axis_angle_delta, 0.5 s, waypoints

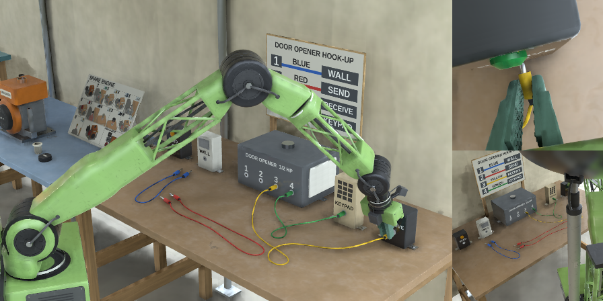R 1053 -99 842, 32 18 -93, 49 -87 0, 12. Base. Camera 127 -1773 1880, 24 90 -38, 96 -26 -2

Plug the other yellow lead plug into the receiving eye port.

position: 1.3 0.7 0.0; rotation: -0.01 -0.97 -0.23 0.3; gripper: 0.0
base: 0.0 0.0 0.0
